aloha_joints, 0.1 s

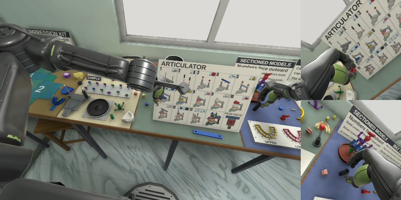R joints 91 63 -110 79 72 -39 37, 583 -448 68, 1 0 -100, 99 -16 1, 27, tips 15 26 124, 24 68 125, 6 68 125, -10 40 66, -22 39 60. L joints 100 31 -101 124 56 -78 89, 437 43 164, 1 0 -100, -99 16 -1, 10, tips 15 -34 124, 24 -58 125, 6 -60 125, -10 -43 56, -22 -42 51. Torso joints 449. Base. Camera 99 11 563, 63 11 -77, 17 -98 0
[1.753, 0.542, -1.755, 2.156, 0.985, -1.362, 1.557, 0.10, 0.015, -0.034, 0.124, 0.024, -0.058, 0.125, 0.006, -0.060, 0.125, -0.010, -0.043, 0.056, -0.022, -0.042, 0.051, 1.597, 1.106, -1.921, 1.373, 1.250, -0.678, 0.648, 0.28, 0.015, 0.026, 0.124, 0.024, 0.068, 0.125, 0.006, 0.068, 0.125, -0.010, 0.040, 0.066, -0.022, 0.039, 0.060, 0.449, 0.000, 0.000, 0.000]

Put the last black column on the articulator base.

[1.753, 0.542, -1.755, 2.156, 0.985, -1.362, 1.557, 0.00, 0.016, -0.046, 0.121, 0.023, -0.053, 0.124, 0.006, -0.055, 0.123, -0.010, -0.043, 0.055, -0.022, -0.042, 0.051, 1.559, 1.096, -1.923, 1.355, 1.232, -0.643, 0.665, 0.28, 0.014, 0.025, 0.124, 0.024, 0.068, 0.125, 0.006, 0.068, 0.125, -0.010, 0.041, 0.066, -0.021, 0.039, 0.059, 0.449, 0.000, 0.000, 0.000]
